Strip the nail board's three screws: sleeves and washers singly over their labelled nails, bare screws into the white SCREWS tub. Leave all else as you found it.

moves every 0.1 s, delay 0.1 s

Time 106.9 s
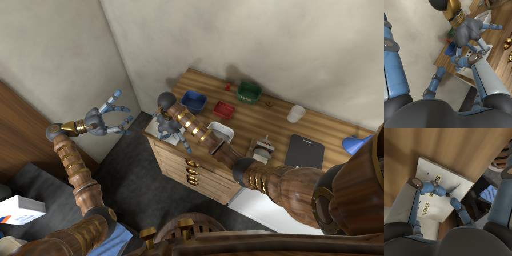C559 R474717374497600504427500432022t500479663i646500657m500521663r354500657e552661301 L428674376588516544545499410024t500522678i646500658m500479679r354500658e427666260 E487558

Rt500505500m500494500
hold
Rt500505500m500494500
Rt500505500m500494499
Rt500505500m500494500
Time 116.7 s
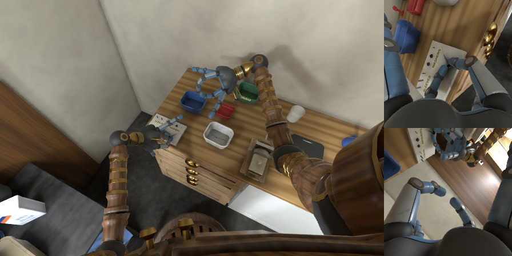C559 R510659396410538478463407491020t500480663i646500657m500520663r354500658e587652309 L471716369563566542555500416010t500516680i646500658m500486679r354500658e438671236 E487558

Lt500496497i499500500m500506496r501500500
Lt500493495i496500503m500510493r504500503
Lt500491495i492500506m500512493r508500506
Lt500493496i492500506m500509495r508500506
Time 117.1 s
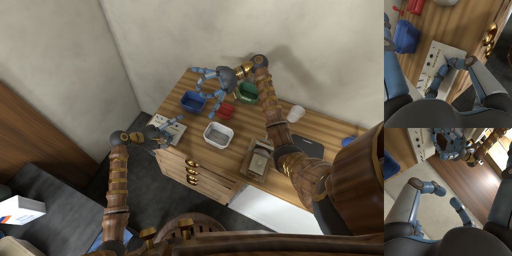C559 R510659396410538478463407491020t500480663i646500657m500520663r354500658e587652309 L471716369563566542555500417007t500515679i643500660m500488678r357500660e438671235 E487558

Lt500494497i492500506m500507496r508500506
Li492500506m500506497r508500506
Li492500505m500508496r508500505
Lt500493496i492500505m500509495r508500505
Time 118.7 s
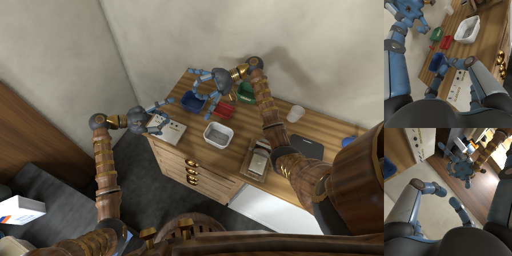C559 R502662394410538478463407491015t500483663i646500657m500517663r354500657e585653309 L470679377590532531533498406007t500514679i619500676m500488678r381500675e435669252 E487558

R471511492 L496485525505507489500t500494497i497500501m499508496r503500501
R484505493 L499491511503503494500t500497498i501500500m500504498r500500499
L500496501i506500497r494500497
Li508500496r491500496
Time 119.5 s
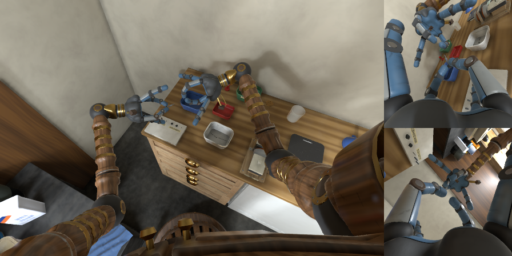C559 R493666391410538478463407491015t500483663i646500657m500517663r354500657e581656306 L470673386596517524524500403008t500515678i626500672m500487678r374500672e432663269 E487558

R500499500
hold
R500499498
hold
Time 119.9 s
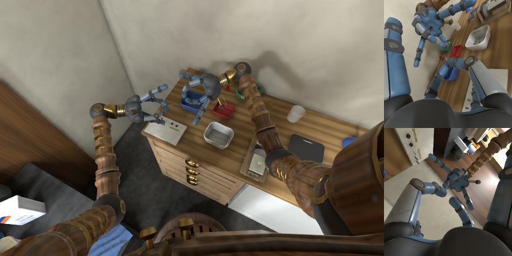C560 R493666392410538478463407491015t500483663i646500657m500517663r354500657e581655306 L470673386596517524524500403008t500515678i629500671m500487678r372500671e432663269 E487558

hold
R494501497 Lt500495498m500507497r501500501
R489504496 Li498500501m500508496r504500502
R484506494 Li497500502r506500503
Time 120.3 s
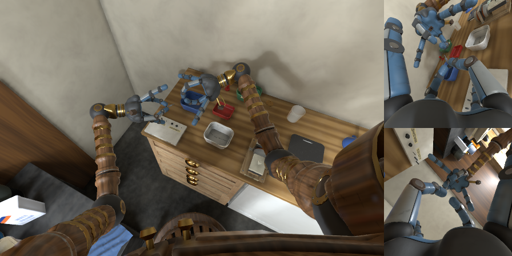C560 R491667391410538478463407491015t500483663i646500657m500517663r354500657e581656306 L470673386596517524524500403008t500515679i628500671m500487679r372500671e432663269 E487558

R482506493 Lt500495497i496500502
R482506494 Li496500502r504500502
R485505495
R486505495 L500500499i496500502r503500502
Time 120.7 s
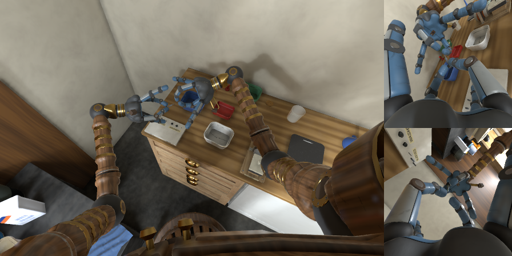C559 R484670389410538478463407491015t500483663i646500657m500517663r354500657e578657305 L470673386596517524524500403008t500515679i624500673m500487679r379500674e432663269 E487558

R486505495
R486505495 L500499499
R487505495
R489504496 Li498500501
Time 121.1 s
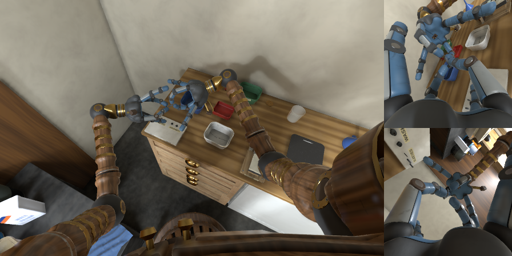C559 R478672388410538478463407491015t500483663i646500657m500517663r354500657e575658304 L470673386596517524524500403008t500515678i621500675m500487679r381500676e432663269 E487558

R492502497
hold
hold
hold
hold
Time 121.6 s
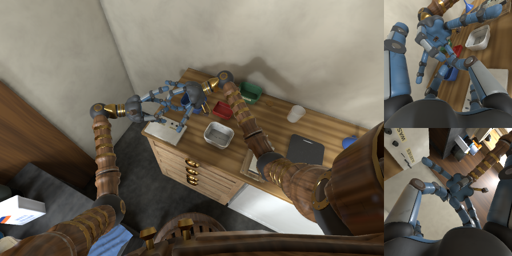C559 R475674387410538478463407491015t500483663i646500657m500517663r354500657e574658304 L470673386596517524524500403008t500515678i619500676m500487679r381500676e432663269 E487558

hold
R500499497 L500498498
hold
L500499498
hold
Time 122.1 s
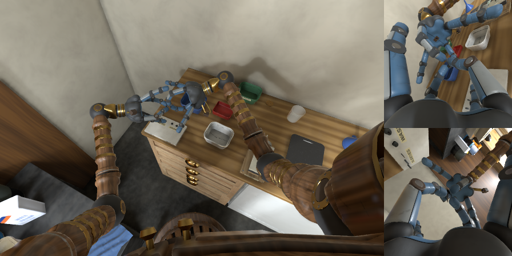C559 R475673387410538479463407491015t500483663i646500657m500517663r354500657e574658304 L470673386596517524524500403008t500515678i619500676m500487679r381500676e432663269 E487558

R500499499
Rt500503500m500497500
Rt500505500m500495500
Rt500505500m500495500
Rt500505500m500495500
Rt500505500m500495500
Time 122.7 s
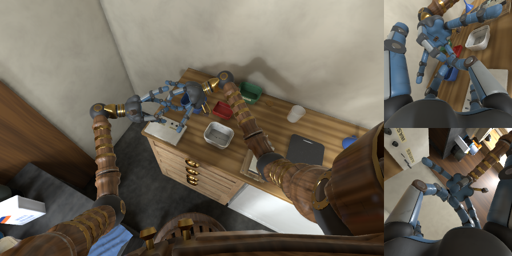C559 R475673387410538478463407491006t500487663i646500657m500513663r354500657e574658304 L470673386596517524524500403008t500515678i619500676m500487679r381500676e432663268 E487558

Rt500501500m500498500
Rt500502498i498500501m500497497r501500501
Rt500503496i495500504m500494494r506500505
Rt500505495i492500506m500493494r508500506
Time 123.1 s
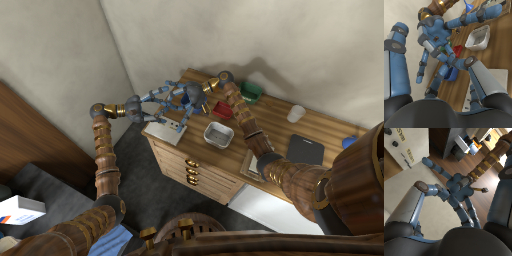C559 R475673387410538478463407491002t500489664i646500658m500511664r354500658e574658304 L470673386596517524524500403008t500515678i619500676m500487679r381500676e432663268 E487558

Rt500505496i492500506m500493495r508500506
Ri492500506r508500506 L500499498
Rt500504497i492500506r508500505
Ri492500505r508500505
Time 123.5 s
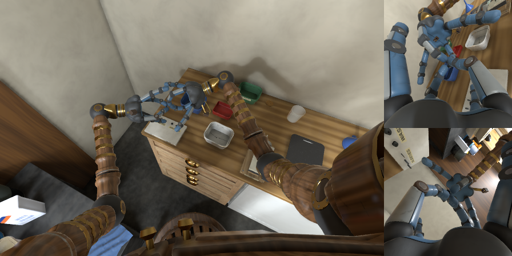C559 R475673387410538478463407491001t500490662i636500665m500511662r364500665e574658304 L470673386596517524524500403008t500515678i619500676m500487679r381500676e432663268 E487558

Ri492500505r508500505 Lt500497499m501506497
Ri492500505r507500504 Lt500499500m500502499
Ri492500505r507500504 Lt500501500m500499500
Ri492500504r507500504 Lt500501499m500498500
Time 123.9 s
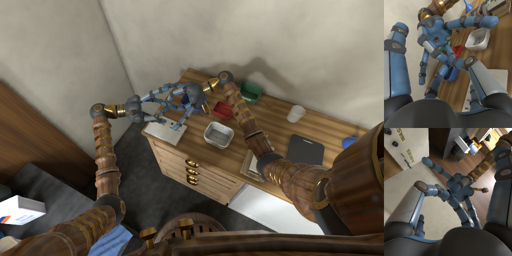C559 R475673387410538478463407491001t500490662i627500671m500511662r373500671e574658304 L470673386596517524524500403009t500515679i619500676m501487679r381500676e432663268 E487558

Ri492500504r506500503 Lt500502499m500498500
Ri494500503r506500503 Lm500498500
Rr505500503
L500501499i510500494m500498500r490500494
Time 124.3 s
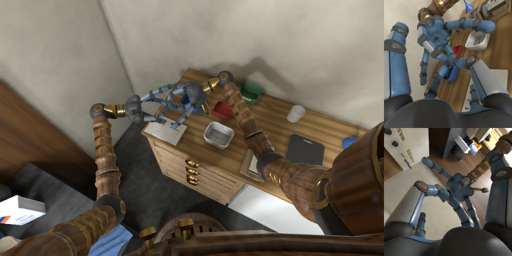C559 R475673387410538478463407491001t500490662i617500676m500511662r381500675e574658304 L470673386596517524524500403013t500517678i619500676m500485679r381500676e432663268 E487558

L501502499i517500490r483500490
L501502499i518500488r482500488
L501502499i515500489r485500489
Lt500500501i511500492r489500492
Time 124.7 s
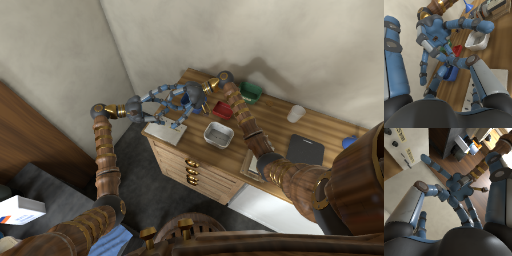C559 R475673387410538478463407491001t500490662i616500677m500511662r384500677e574658304 L470674386596517524524500403015t500518678i634500667m500483679r366500667e433663268 E487558

Li507500494r493500494
Li504500497r496500497
hold
Lt500497500i501500499m500503500
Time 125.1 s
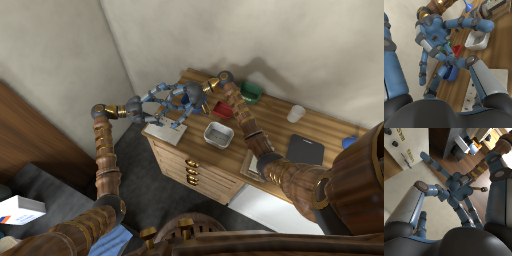C559 R475673387410538478463407491001t500490662i616500677m500511662r384500677e574658304 L471674386596517524524500403015t500518679i645500658m500483679r355500658e433663268 E487558

Lt500494500m500505500
hold
Lt500498500
Lt500495496i502500498m500508495r501500501
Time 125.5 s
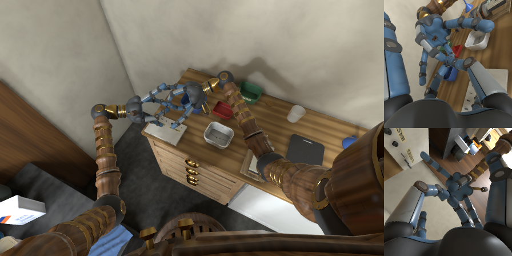C559 R475673387410538479463407491001t500490662i616500677m500511662r384500677e574658304 L470674386596517524524500403009t500514680i643500661m500485680r354500658e433663268 E487558

Lt500490493i499500501m500515490r505500504
Lt500486491i495500504m499520487r509500507
Li493500505m499518489r508500506
Li492500506r508500506
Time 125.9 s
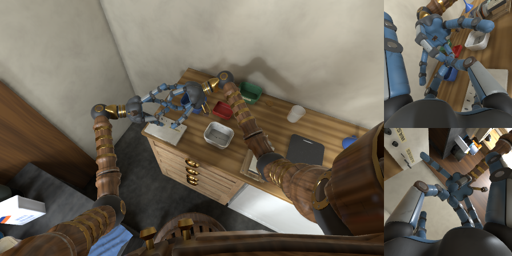C559 R475673387410538478463407491001t500490662i616500677m500511662r384500677e574658304 L471674386596517524524500403006t500513678i640500663m501487678r359500662e433663268 E487558

Li492500506r508500506
Li492500505m500518489r508500505
Li496500503r508500505
R499499498 Li498500501r508500505
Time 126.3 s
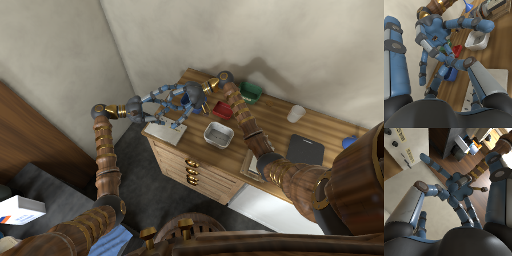C559 R475673387410538478463407491001t500490662i616500677m500511662r384500677e574658304 L471674386596517524524500403006t500513678i630500671m500487678r369500669e433663268 E487558

R498500498 Li498500501r508500505
R496501498 Li499500500r507500504
R495501497
R495501497
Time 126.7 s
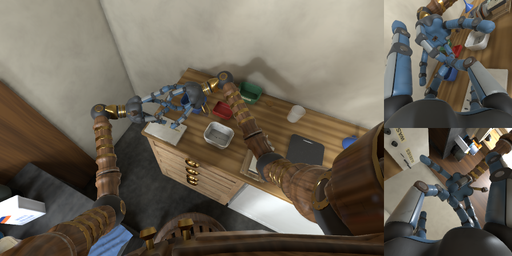C559 R474674387410538479463407491001t500490662i616500677m500511662r384500677e574658304 L470674386596517524524500403006t500513678i622500675m500487678r379500675e433663268 E487558

R495501497
hold
hold
R501499499
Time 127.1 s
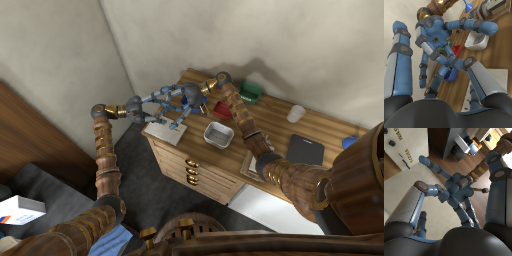C559 R473674386410538478463407491001t500490662i616500677m500511662r384500677e573658304 L470674386596517524524500403006t500513678i622500675m500487678r381500676e433663268 E487558

R503498499
R506497500
R507496500
R508496501e506496506
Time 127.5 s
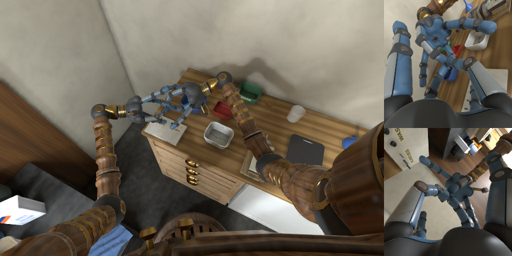C559 R474674386410538478463407491001t500490662i616500677m500511662r384500677e573658304 L471674386596517524524500403006t500513678i622500675m500487678r381500676e433663268 E487558

R509496501
R511494502
R513493502
R518491503499500500500 L495499500
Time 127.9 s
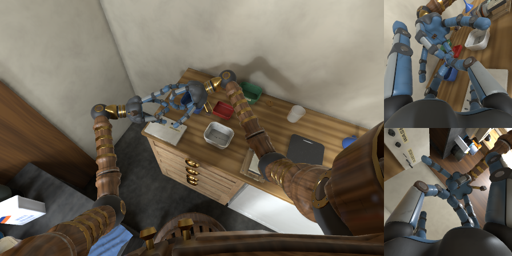C559 R478672387410538479463407491001t500490662i616500677m500511662r384500677e576658304 L470674386596517524524500403006t500513678i622500675m501487678r381500676e433663268 E487558

R520491504499502499500 L488499501500499500500
R514497504496508494500 L472499503500496500500
R504504502492514488500 L456499506500493500500
R494509500491518484500 L446499508500492500500
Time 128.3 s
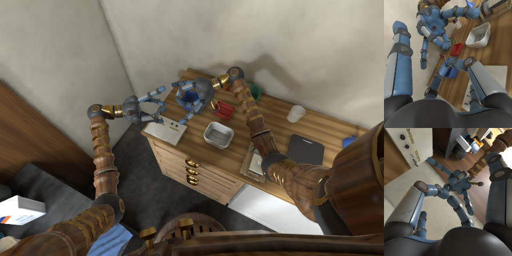C560 R486670390410541483459409497001t500490662i616500677m500511662r384500677e577658302 L464675387595517526527500404006t500513678i622500675m501487678r381500676e431663269 E487558

R487514500490521482500 L442499509500492500500
R484515500489523482500 L441499510500492500500
R484515500488524481500 L442499510500492500500
R485515501489523481500 L445499509500492500500
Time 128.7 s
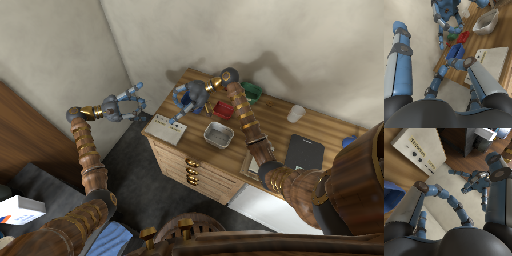C559 R482676391421561501441424527001t500490662i616500677m500511662r384500677e574662297 L439675392591516538538500408006t500513678i622500675m501487678r381500676e424661273 E487558

R486516501489523481500 L451499508500492501500
R485516500489523481500e491491522 L468499505500495501500
R485515501489523481500 L485498502500497501500
R485515501489523481500 L496499500
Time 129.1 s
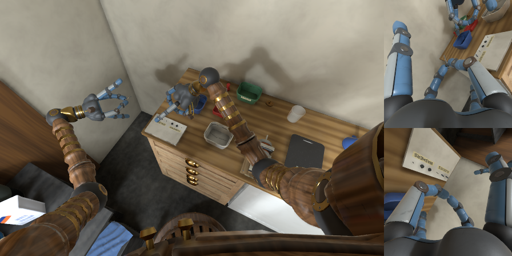C559 R477684393445583512438450561001t500490662i616500677m500511662r384500677e570660301 L418674396587516547547500412006t500513678i622500675m501487678r381500676e418657278 E487558

R485515501489523481500 L500499499
R485516502489523481500
R485516502489523482500
R486517502490521483500
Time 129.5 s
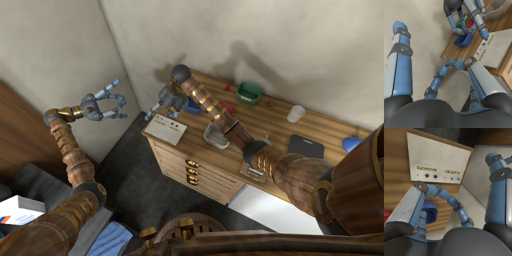C559 R471693394476596510455479587001t500490662i616500677m500511662r384500677e560652316 L417675397586517548549500413006t500513678i622500675m501487678r381500676e417657278 E487558

R489520501491518485500
R494525500494512491500
R498529499498505496500
R501527499
